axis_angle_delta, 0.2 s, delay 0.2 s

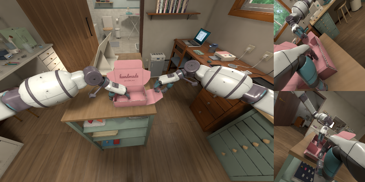R 645 -197 57, 1 38 -93, 2 93 38, 0, tips 24 38 134, 29 59 133, 8 54 82. L 640 64 23, 20 1 -98, 0 100 2, 68, tips 21 2 153, 21 -118 155, 8 -55 93. Base. Head -6 46. Camera 217 -7 524, 69 -7 -72, -10 -99 0

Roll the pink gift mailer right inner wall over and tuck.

right position: 0.2 0.5 0.3; rotation: -0.99 -0.02 -0.12 4.0; thumb: 0.2 1.9 -1.0; index: 0.4 -1.6 -1.2; middle: 0.0 0.1 -0.3
left position: 0.0 0.1 -1.1; rotation: 0.98 0.18 -0.06 2.6; gripper: 6.8; thumb: 0.0 0.1 0.0; index: 0.3 0.0 0.0; middle: 0.1 0.0 0.0
base: 0.0 0.0 0.0
head: -0.1 0.0
